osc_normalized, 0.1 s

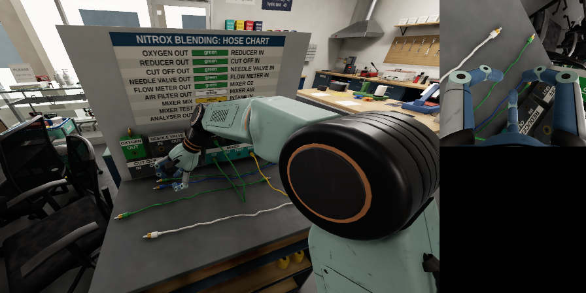R 504 223 176, 9 52 -85, 92 28 27, 36, tips 0 -26 133, 22 13 133, -22 13 133. Base. Head -17 32. Camera 68 183 562, 81 -25 -53, -30 -95 0

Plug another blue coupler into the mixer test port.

[0.120, 0.006, -0.084, 0.000, 0.000, 0.000, 0.49, 0.000, 0.000, 0.000, 0.000, 0.000, 0.000, 0.000, 0.000, 0.000, 0.000, 0.000, 0.000, 0.000, 0.000]
